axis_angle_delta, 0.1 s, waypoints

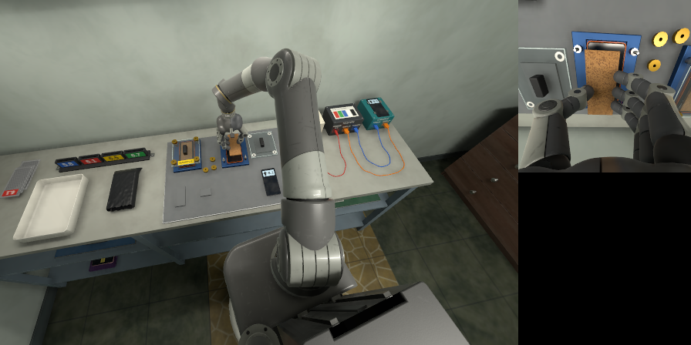R 701 -1 91, 0 1 -100, 22 98 1, 31, tips 0 -31 175, 30 23 178, 0 23 178, -30 24 177. Camera 5 132 895, 50 -20 -84, -36 -93 0

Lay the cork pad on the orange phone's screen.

position: 0.0 0.6 -0.4; rotation: 0.93 -0.36 0.00 0.5; gripper: 1.6; thumb: 0.0 1.1 -0.3; index: 0.0 -0.6 -0.2; middle: 0.0 -0.6 -0.2; ring: 0.0 -0.4 -0.1
